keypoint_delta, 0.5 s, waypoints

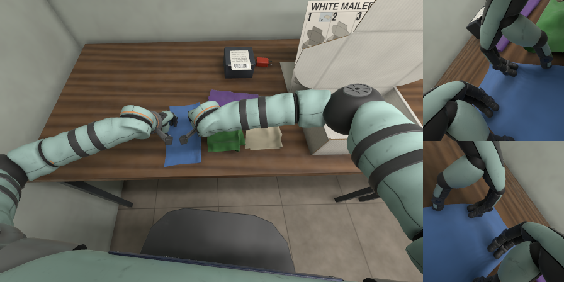R -60 545 343, 0 100 0, -40 0 92, 40, tips 13 13 105, 18 66 106, 3 66 106. L -150 545 336, 0 100 -1, -29 -1 -96, 40, tips 13 -13 105, 18 -66 105, 3 -66 105. Base. Head 6 54. Camera 566, -1 88 47, 100 1 0

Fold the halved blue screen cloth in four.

R500507499t500500500i500500500m500500500 L501506500498501496500501505t500500500i500500500m500500500 B500500500
